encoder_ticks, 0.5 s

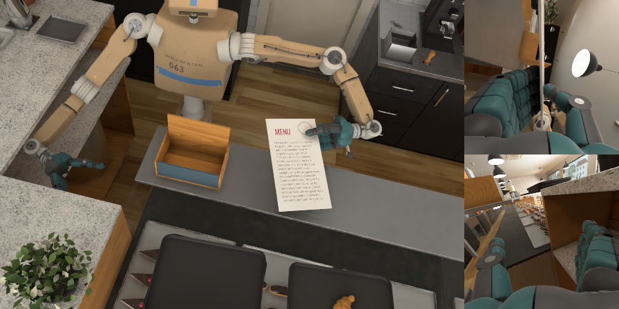R joints 39 33 29 117 -89 -3, 651 -279 1113, 34 94 -7, 91 -35 -21, 156, tips 0 -96 181, 43 93 184, 14 93 184, -14 93 184, -43 93 184. L joints -31 92 63 13 106 -101, 310 571 1335, 40 -92 4, 21 13 97, 0, tips 0 15 179, 43 -10 183, 14 -10 183, -14 -10 183, -43 -10 183. Torso joints 702. Camera 1295 360 2516, -56 -5 -83, -22 97 9
2494,2428,2374,3375,1030,2012,156,0,-96,181,43,93,184,14,93,184,-14,93,184,-43,93,184,1690,3090,2768,2200,3250,895,0,0,15,179,43,-10,183,14,-10,183,-14,-10,183,-43,-10,183,702

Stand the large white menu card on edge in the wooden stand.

2492,2429,2379,3376,1031,2013,156,0,-96,181,43,93,184,14,93,184,-14,93,184,-43,93,184,1897,3095,2843,2131,3199,1212,0,0,-1,172,43,-3,180,14,-3,180,-14,-2,180,-43,-2,180,702
